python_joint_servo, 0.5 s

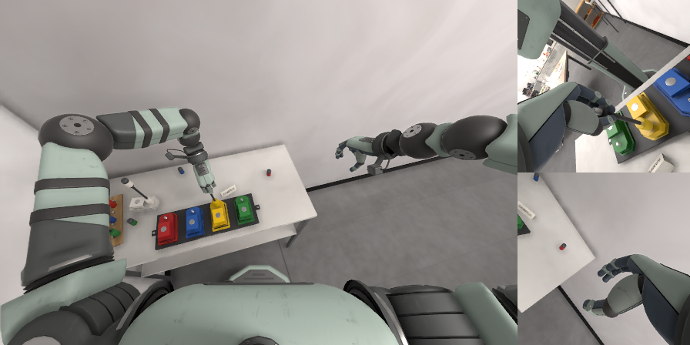R joints 169 48 6 126 24 -7 -53, 450 -272 1131, 0 1 -100, 91 42 0, 43, tips 13 11 104, 20 67 106, 6 67 105, -8 34 55. L joints 108 25 50 81 68 -58 164, 428 182 998, 0 -4 -100, 91 41 -2, 0, tips 12 -33 103, 20 -46 105, 5 -43 102, -8 -36 47. Torso joints 834. Base. Head 0 56. Camera 126 -1 1555, 56 0 -83, 0 -100 0
right.servo_j([2.946, 0.838, 0.098, 2.206, 0.411, -0.124, -0.931])
right.gripper.move(0.043)
right.move_thumb(0.013, 0.011, 0.104)
right.move_index(0.020, 0.067, 0.106)
right.move_middle(0.006, 0.067, 0.105)
right.move_ring(-0.008, 0.034, 0.055)
left.servo_j([1.881, 0.435, 0.869, 1.407, 1.194, -1.017, 2.855])
left.gripper.move(0.000)
left.move_thumb(0.012, -0.033, 0.103)
left.move_index(0.020, -0.046, 0.105)
left.move_middle(0.005, -0.043, 0.102)
left.move_ring(-0.008, -0.036, 0.047)
torso.move(0.834)
base.move(0.000, 0.000, 0.000)
head.move(-0.002, 0.978)

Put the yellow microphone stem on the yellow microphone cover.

right.servo_j([2.941, 0.836, 0.101, 2.203, 0.410, -0.125, -0.931])
right.gripper.move(0.044)
right.move_ring(-0.008, 0.034, 0.056)
left.servo_j([1.861, 0.423, 0.862, 1.391, 1.186, -1.008, 2.855])
left.move_thumb(0.013, -0.038, 0.102)
left.move_index(0.019, -0.041, 0.103)
left.move_middle(0.005, -0.041, 0.102)
